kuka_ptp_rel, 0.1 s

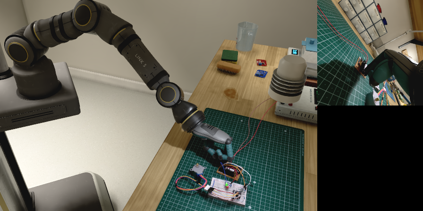R joints 33 59 -30 70 -15 -3 32, 458 -545 24, 6 -42 -90, 56 -74 38, 0, tips 18 37 68, 15 39 104, 5 37 63. Torso joints 515. Camera 117 -951 559, 31 76 -58, 93 -38 0

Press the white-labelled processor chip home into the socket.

PTP_REL {A1 1.10, A2 0.04, A3 1.67, A4 -0.93, A5 -0.65, A6 1.19, A7 -0.88}
